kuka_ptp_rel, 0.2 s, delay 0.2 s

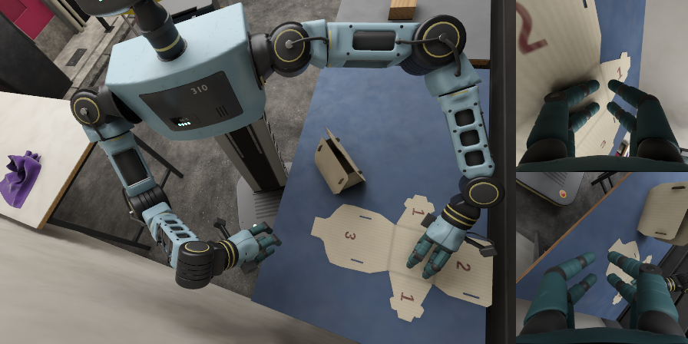R joints 40 -1 -40 89 61 -104 -59, 402 93 113, -27 50 -82, -40 72 57, 15, tips 19 -16 131, 19 15 131, -19 15 131, -19 -15 131. L joints 52 82 -85 78 157 -41 83, 495 434 21, 53 -55 -64, 45 -46 77, 10, tips 19 15 131, 19 -11 129, -19 -11 129, -19 15 131. Torso joints 759. Base. Camera 550 221 768, -46 -18 -87, 10 96 -25

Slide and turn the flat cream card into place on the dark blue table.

R: GRIP(14.5)
L: PTP_REL {A1 1.34, A2 -2.82, A3 0.06, A4 0.84, A5 -3.79, A6 -0.52, A7 2.08}
L: GRIP(19.1)
L: SET_index({index_x 0.0, index_y -2.5, index_z 1.0})
L: SET_middle({middle_x 0.0, middle_y -2.5, middle_z 1.0})
